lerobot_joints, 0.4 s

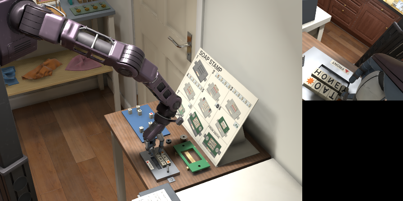R joints 55 53 -121 49 -62 66 17, 281 -455 41, 0 -19 -98, -90 44 -8, 11, tips 13 23 104, 13 57 105, 5 36 57, -9 35 51, -18 34 46. Torso joints 914. Base. Camera -658 -1270 1140, 61 54 -57, 65 -76 -3
{"j1.pos": 55.0, "j2.pos": 52.7, "j3.pos": -120.7, "j4.pos": 49.4, "j5.pos": -61.6, "j6.pos": 66.4, "j7.pos": 17.2, "grip.pos": 13, "thumb_x.pos": 13.4, "thumb_y.pos": 23.2, "thumb_z.pos": 103.6, "index_x.pos": 12.8, "index_y.pos": 56.9, "index_z.pos": 105.0, "middle_x.pos": 5.4, "middle_y.pos": 36.3, "middle_z.pos": 56.7, "ring_x.pos": -8.8, "ring_y.pos": 34.6, "ring_z.pos": 50.7, "little_x.pos": -18.3, "little_y.pos": 33.5, "little_z.pos": 45.8, "t1.pos": 913.6, "forward.pos": 0.0, "left.pos": 0.0, "turn_left.pos": 0.0}

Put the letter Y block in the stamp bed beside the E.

{"j1.pos": 60.4, "j2.pos": 57.7, "j3.pos": -120.9, "j4.pos": 58.0, "j5.pos": -62.9, "j6.pos": 67.4, "j7.pos": 22.9, "grip.pos": 16, "thumb_x.pos": 12.7, "thumb_y.pos": 21.1, "thumb_z.pos": 104.1, "index_x.pos": 13.3, "index_y.pos": 56.1, "index_z.pos": 104.8, "middle_x.pos": 5.4, "middle_y.pos": 36.1, "middle_z.pos": 62.1, "ring_x.pos": -8.8, "ring_y.pos": 34.2, "ring_z.pos": 54.4, "little_x.pos": -18.3, "little_y.pos": 33.5, "little_z.pos": 48.8, "t1.pos": 913.6, "forward.pos": 0.0, "left.pos": 0.1, "turn_left.pos": 0.0}
